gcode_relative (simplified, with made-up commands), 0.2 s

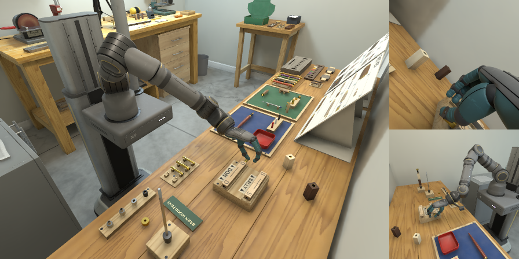R 620 90 57, 47 -8 -88, 88 1 47, 17, tips 13 25 104, 18 54 105, 3 54 105. Base. Camera 807 -415 552, -51 61 -60, 77 63 -1

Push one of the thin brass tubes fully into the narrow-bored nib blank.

G91 G1 X0.2 Y-8.1 Z0.7 A0.0 B0.0 C0.0 S17.3
